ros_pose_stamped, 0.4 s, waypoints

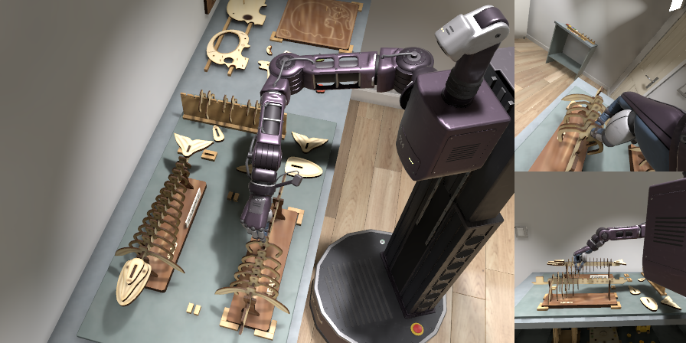R 499 89 195, -7 17 -98, 54 83 11, 0, tips 13 34 104, 14 46 106, 6 38 53, -9 36 47, -18 35 43. Base. Camera 637 659 1289, -12 -57 -81, -98 21 0
pose: {position: {x: 0.4986, y: 0.0895, z: 0.1955}, orientation: {x: -0.281, y: -0.955, z: -0.072, w: 0.056}}
gripper: {position: 0.0000}
thumb: {thumb_x: 0.0132, thumb_y: 0.0342, thumb_z: 0.1039}
index: {index_x: 0.0145, index_y: 0.0457, index_z: 0.1056}
middle: {middle_x: 0.0057, middle_y: 0.0379, middle_z: 0.0530}
ring: {ring_x: -0.0088, ring_y: 0.0359, ring_z: 0.0470}
little: {little_x: -0.0182, little_y: 0.0349, little_z: 0.0431}
base: {forward: 0.0000, left: 0.0000, turn_left: 0.000}

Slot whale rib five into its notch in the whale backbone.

pose: {position: {x: 0.4982, y: 0.0896, z: 0.1835}, orientation: {x: -0.281, y: -0.955, z: -0.072, w: 0.056}}
gripper: {position: 0.0002}
thumb: {thumb_x: 0.0162, thumb_y: 0.0432, thumb_z: 0.1009}
index: {index_x: 0.0155, index_y: 0.0337, index_z: 0.1006}
middle: {middle_x: 0.0057, middle_y: 0.0379, middle_z: 0.0529}
ring: {ring_x: -0.0090, ring_y: 0.0361, ring_z: 0.0467}
little: {little_x: -0.0179, little_y: 0.0349, little_z: 0.0432}
base: {forward: 0.0000, left: 0.0002, turn_left: 0.000}
